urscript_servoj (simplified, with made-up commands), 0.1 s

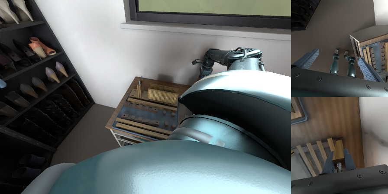R joints 68 84 -96 36 -67 72 -84, 260 -773 141, 0 0 -100, 53 -85 0, 23. L joints 121 28 -107 73 117 -97 42, 526 169 436, 0 0 -100, 0 -100 0, 110. Torso joints 422. Base. Head -42 47. Camera 88 -53 609, 51 -46 -73, -67 -74 0
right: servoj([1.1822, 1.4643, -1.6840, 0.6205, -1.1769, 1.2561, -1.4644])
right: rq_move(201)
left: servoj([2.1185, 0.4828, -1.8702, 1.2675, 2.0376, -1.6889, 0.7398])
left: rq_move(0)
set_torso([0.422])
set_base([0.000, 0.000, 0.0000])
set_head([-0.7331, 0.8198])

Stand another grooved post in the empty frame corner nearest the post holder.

right: servoj([1.1712, 1.4581, -1.6861, 0.6122, -1.1651, 1.2500, -1.4695])
right: rq_move(255)
